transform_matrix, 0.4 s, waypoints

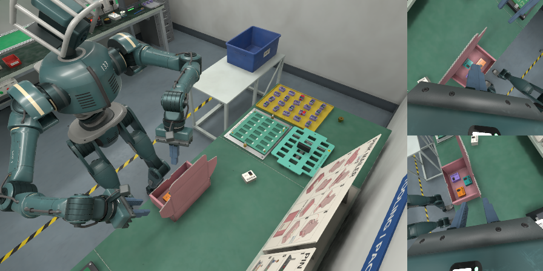R 561 -198 1031, 13 61 -78, 98 -21 0, 35. L 545 -24 1077, 16 -34 -93, -91 -42 0, 0. Base. Camera 974 -324 1755, -46 49 -74, 77 64 -6
right matrix: 0.167 0.977 0.130 0.561 0.765 -0.211 0.609 -0.198 0.623 -0.002 -0.783 1.031; gripper: 0.035
left matrix: 0.386 -0.909 0.157 0.545 -0.844 -0.416 -0.339 -0.024 0.374 -0.002 -0.928 1.077; gripper: 0.000
base: 0.000 0.000 0.000

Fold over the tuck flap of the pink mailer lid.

right matrix: 0.032 0.999 0.026 0.585 0.766 -0.041 0.641 -0.151 0.642 0.000 -0.767 0.992; gripper: 0.022
left matrix: 0.299 -0.947 0.117 0.598 -0.879 -0.321 -0.353 -0.048 0.372 0.003 -0.928 1.079
